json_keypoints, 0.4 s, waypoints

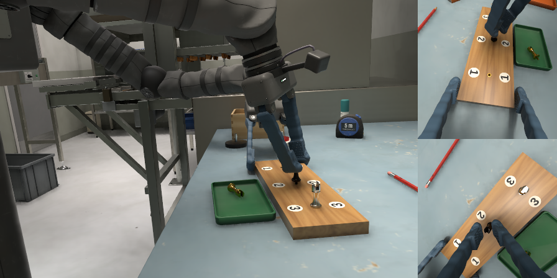R 709 102 841, 26 13 -96, -27 -94 -20, 18. L 657 224 802, 29 -65 -71, -91 -41 0, 100. Camera 778 -446 1009, -37 90 -22, 93 37 -7
{"right": {"points": [678.1, 86.2, 956.2, 713.8, 119.7, 845.0, 703.7, 83.9, 837.4]}, "left": {"points": [622.6, 301.4, 886.5, 601.8, 199.1, 802.0, 712.0, 248.0, 801.7]}}

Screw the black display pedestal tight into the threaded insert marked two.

{"right": {"points": [677.6, 86.5, 955.2, 721.6, 105.9, 844.3, 695.3, 97.3, 836.1]}, "left": {"points": [622.9, 301.5, 886.2, 605.0, 201.3, 801.8, 707.0, 245.0, 801.3]}}
